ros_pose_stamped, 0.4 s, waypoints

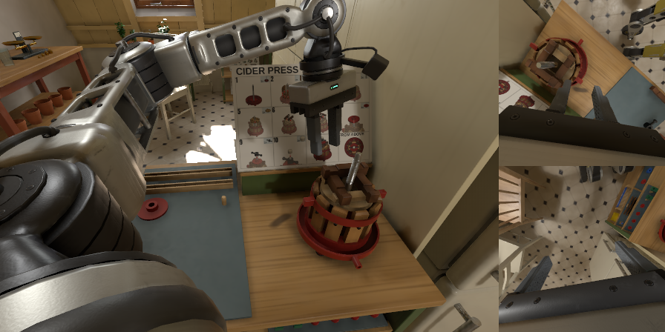R 369 -283 429, 0 0 -100, 0 100 0, 110. L 447 282 304, 6 -23 -97, -99 10 -8, 37. Base. Head 52 37. Camera 94 68 539, 50 63 -60, 78 -62 0
right_pose: {position: {x: 0.3687, y: -0.2828, z: 0.4288}, orientation: {x: 0.000, y: -1.000, z: -0.001, w: 0.000}}
right_gripper: {position: 0.1100}
left_pose: {position: {x: 0.4465, y: 0.2820, z: 0.3044}, orientation: {x: 0.664, y: -0.738, z: 0.107, w: 0.055}}
left_gripper: {position: 0.0372}
base: {forward: 0.0000, left: 0.0000, turn_left: 0.000}
head: {pan: 0.900, tilt: 0.640}

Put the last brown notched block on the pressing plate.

right_pose: {position: {x: 0.3688, y: -0.2829, z: 0.4286}, orientation: {x: 0.000, y: -1.000, z: 0.000, w: 0.000}}
left_pose: {position: {x: 0.3605, y: 0.2893, z: 0.2508}, orientation: {x: 0.453, y: -0.874, z: 0.123, w: 0.125}}
base: {forward: -0.0002, left: -0.0001, turn_left: 0.000}
